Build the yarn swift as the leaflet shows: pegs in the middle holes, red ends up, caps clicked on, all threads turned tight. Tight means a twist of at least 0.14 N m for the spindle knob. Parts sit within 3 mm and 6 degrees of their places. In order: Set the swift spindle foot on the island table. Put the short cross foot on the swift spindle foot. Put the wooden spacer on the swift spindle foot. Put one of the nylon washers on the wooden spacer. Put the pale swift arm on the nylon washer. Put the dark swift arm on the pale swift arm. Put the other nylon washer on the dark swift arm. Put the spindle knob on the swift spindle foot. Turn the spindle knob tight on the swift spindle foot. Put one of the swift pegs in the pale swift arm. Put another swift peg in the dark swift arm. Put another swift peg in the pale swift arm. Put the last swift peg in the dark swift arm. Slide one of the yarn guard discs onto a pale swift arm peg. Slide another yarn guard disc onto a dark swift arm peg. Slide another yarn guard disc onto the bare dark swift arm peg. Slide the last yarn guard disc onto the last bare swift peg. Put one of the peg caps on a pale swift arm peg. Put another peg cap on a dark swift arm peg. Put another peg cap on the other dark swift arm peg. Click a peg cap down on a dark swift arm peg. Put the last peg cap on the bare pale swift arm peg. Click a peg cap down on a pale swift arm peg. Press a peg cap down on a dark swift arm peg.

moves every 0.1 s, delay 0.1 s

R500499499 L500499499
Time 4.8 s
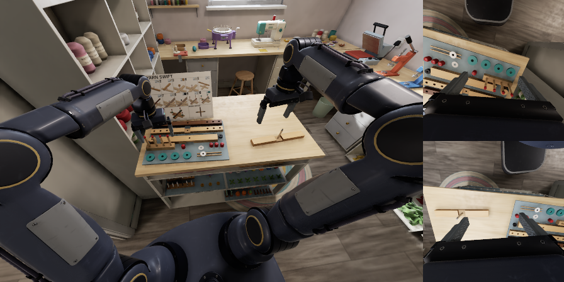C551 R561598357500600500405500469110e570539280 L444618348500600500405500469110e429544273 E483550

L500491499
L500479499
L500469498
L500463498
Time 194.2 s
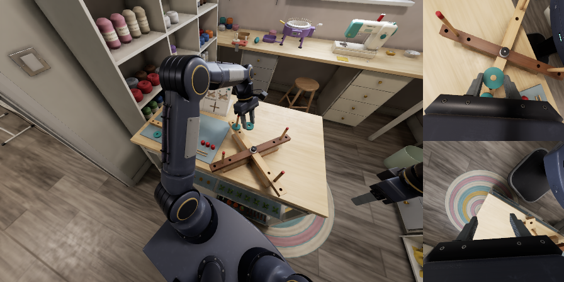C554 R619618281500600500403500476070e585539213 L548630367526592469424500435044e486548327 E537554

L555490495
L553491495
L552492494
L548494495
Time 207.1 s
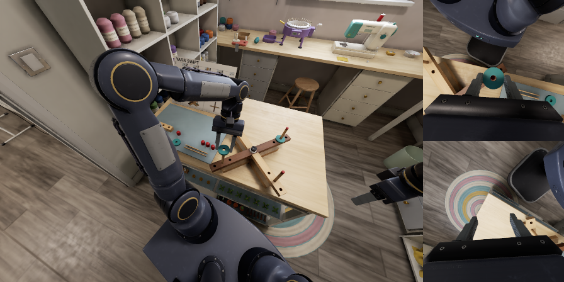C554 R619618281500600500403500476070e586539213 L513625329490591460403499523046e462539309 E537554

L500510500
L500512499
L499512499
L499516499
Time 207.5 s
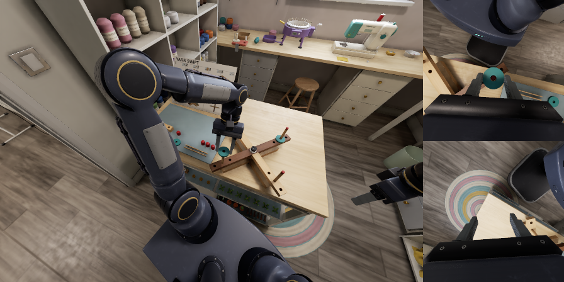C554 R619618281500600500403500476070e586539213 L514629329490591460403499523046e464539310 E537554

L499523500
L499529500
L500531499
L500529499
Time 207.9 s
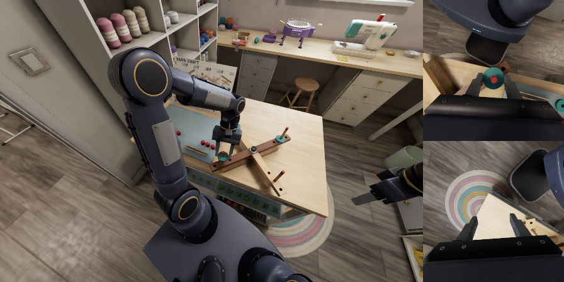C554 R619618281500600500403500476070e586539213 L513639329490591460403499523046e467541314 E537554

L499527499
L499520499
L499513500501500500514
L499506499
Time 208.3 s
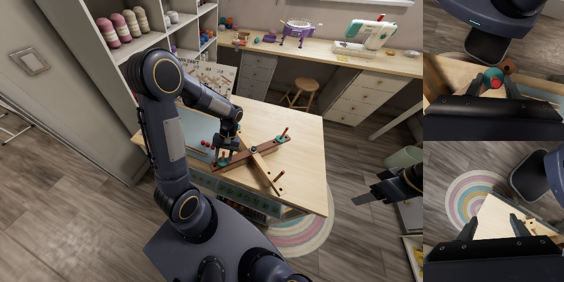C554 R619618281500600500403500476070e586539213 L513651329490591460403499523046e472543320 E537554

hold
hold
L500499500
hold
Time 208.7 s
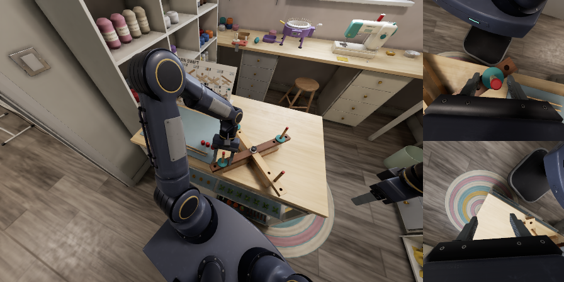C554 R619618281500600500403500476070e586539213 L513652329490591461403499523060e473544321 E537554

hold
hold
L499487499499500499500
L498472500
L493459503500501499500
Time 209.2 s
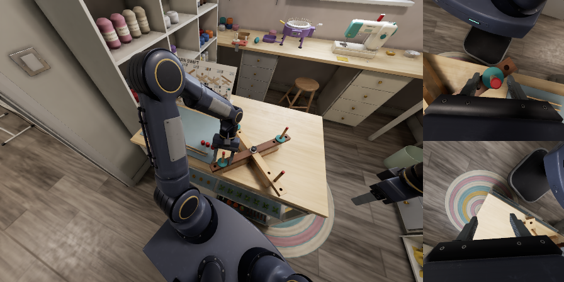C554 R619618281500600500403500476070e586539213 L513650329490591460403500523060e471543320 E537554

L489454507
L482457511500502500500
L475467515499503500500
L467490520499503501500
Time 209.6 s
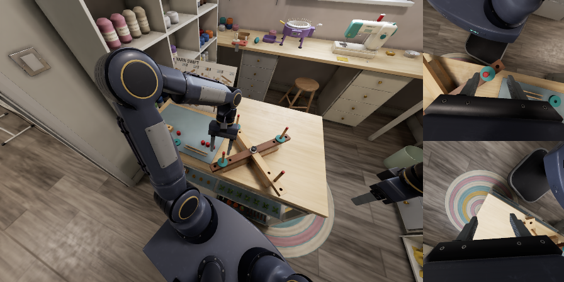C554 R619618281500600500403500476070e586539213 L509631332490591461403501525060e463540310 E537554

L461513524500504501500
L458524526500504500500
L458525526500504500500
L459524525500504501500
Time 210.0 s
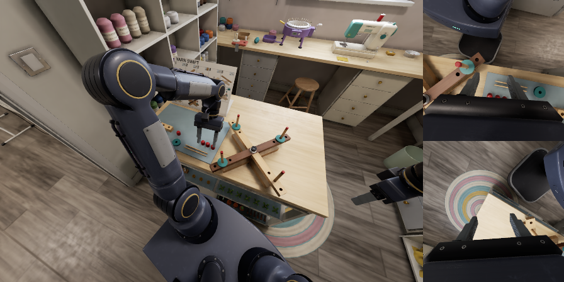C554 R619618281500600500403500476070e586539213 L493634342488591460405501530060e460540310 E537554

L458525526501504500500
L458526526501504500500
L459525525501504500500
L460525525501504500500
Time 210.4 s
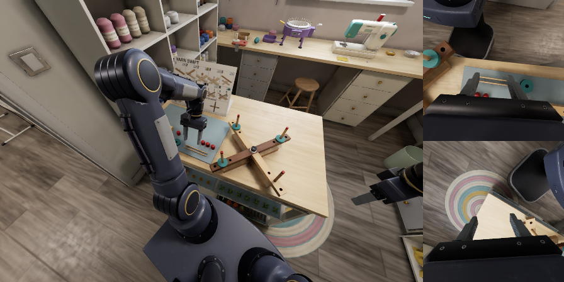C554 R619618281500600500403500476070e586539213 L474645353486591461407501536060e461543318 E537554

L460524525501504501500e497516524
L464522523501504501500
L468520520501503500500
L476515515501502500500
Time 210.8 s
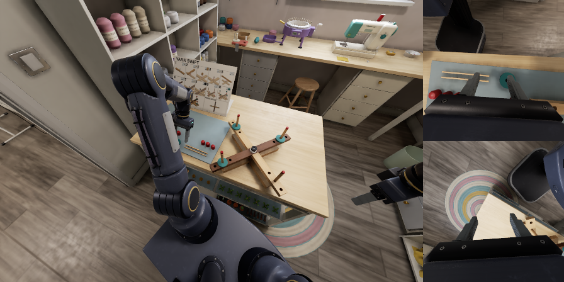C554 R619617281500600500403500476070e586539213 L457655364484591462409501541060e460550328 E537554

L485509509
L492504504500501500500
hold
hold
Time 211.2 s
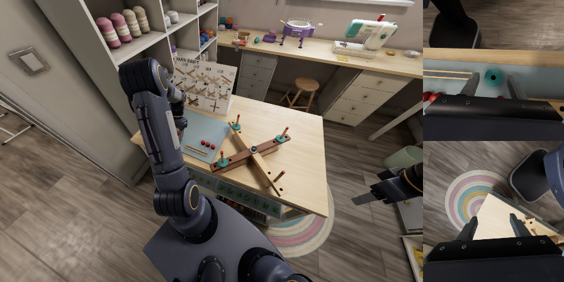C554 R619617281500600500403500476070e586539213 L450660368483591462410501543060e459554333 E537554

hold
hold
hold
L501498499
hold
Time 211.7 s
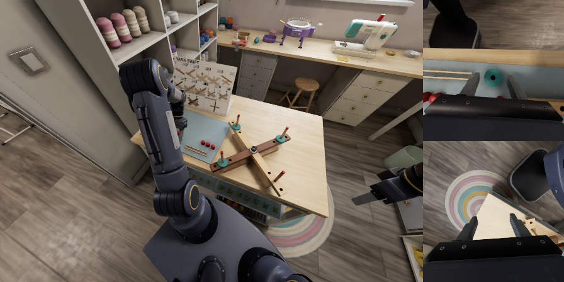C554 R619617281500600500403500476070e586539213 L450660368483591463410501543060e459554333 E537554

hold
hold
L500510499501500501500
L500519500
L500520500
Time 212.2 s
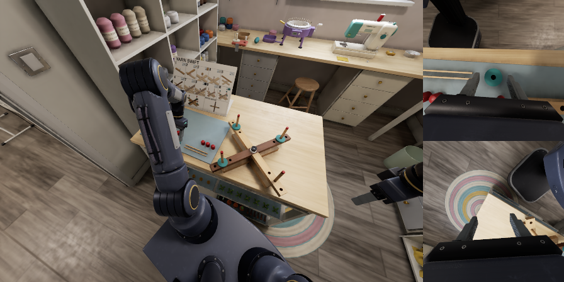C554 R619617281500600500403500476070e586539213 L450662368482591463410500543060e459554333 E537554

L500515499501500500460
L500509498501500500460
L500504499500500500460
hold
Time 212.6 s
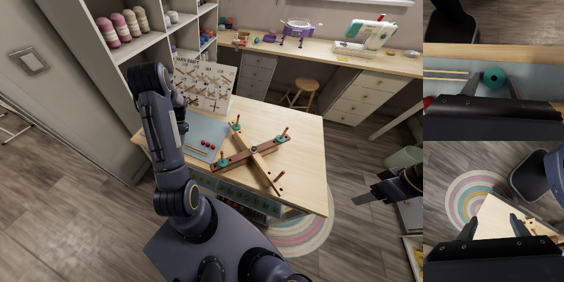C554 R619617281500600500403500476070e586539213 L450669368482591464410500543060e460557337 E537554

L500499499500500500460
L500499499501500500490
L500499499501500500490
L499499499500500500490
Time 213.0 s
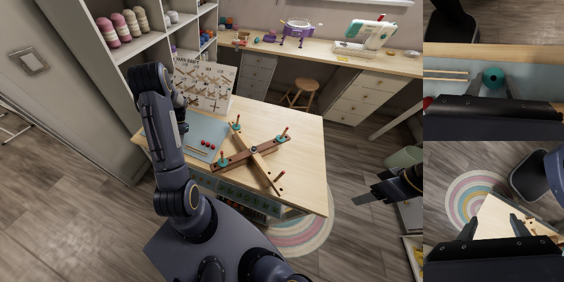C554 R619617281500600500403500476070e586539213 L450669368482591464410500543047e460557337 E537554

hold
hold
hold
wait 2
L502487498
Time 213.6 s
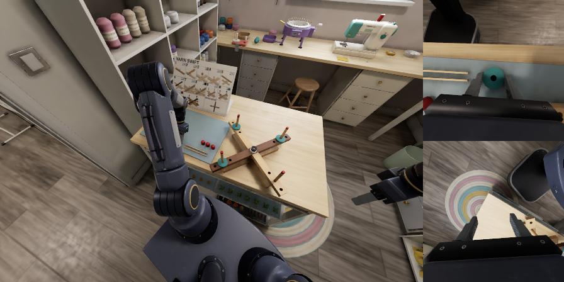C554 R619617281500600500403500476070e586539213 L450669368482591464410500543047e460557337 E537554

L507474496
L520470488
L534472481
L540474478
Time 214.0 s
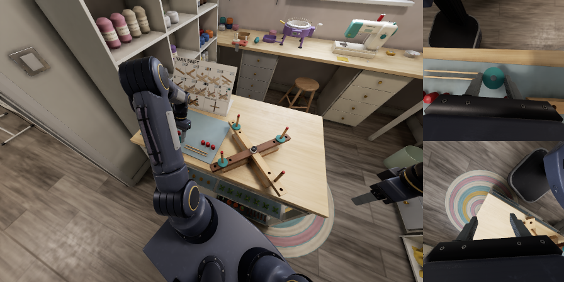C554 R619617281500600500403500476070e586539213 L456659365482592464410499543047e460552331 E537554

L542473477
L541474477
L541474477
L541474477
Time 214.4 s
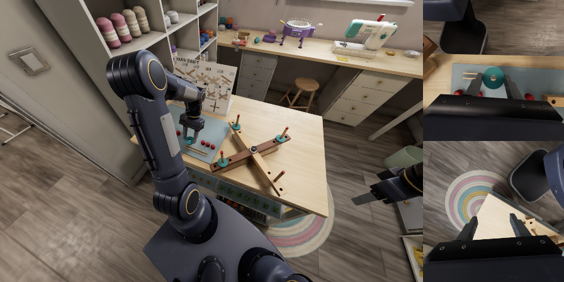C554 R619617281500600500403500476070e586539213 L475648356482592464410499544047e462545322 E537554

L541474477
L541474477
L542474477
L542474477
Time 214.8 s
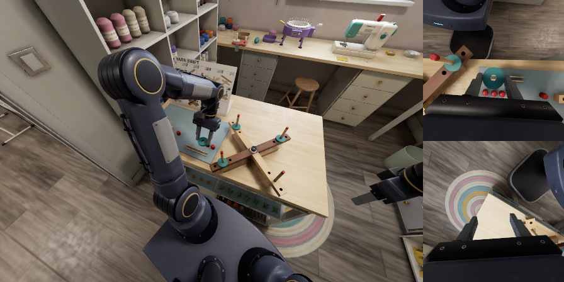C554 R619617281500600500403500476070e586539213 L493636347482592464410499544047e463542315 E537554

L542474477
L542479476
L543485476
L545492476
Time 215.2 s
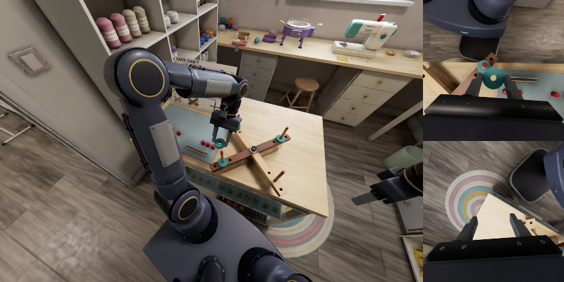C554 R619617281500600500403500476070e586539213 L512626337482592464410499544047e466540313 E537554

L546497475
L546499474
L547499474
L546500474
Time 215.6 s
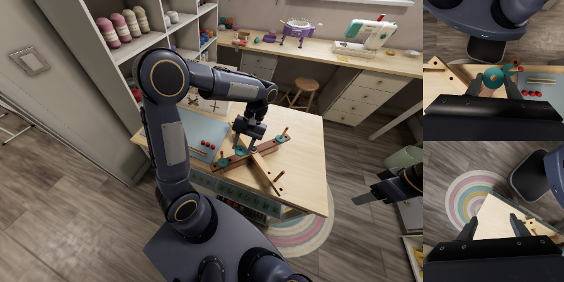C554 R619617281500600500403500476070e586539213 L533625326481591464410499544047e476541316 E537554

L546500474
L547499474
L546499475
L542500477
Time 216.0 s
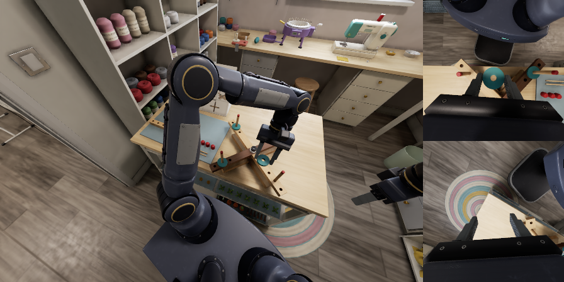C554 R619617281500600500403500476070e585539213 L553625316482591464410499544047e491544319 E537554

L537500480
L526500485
L518500490
L508499495
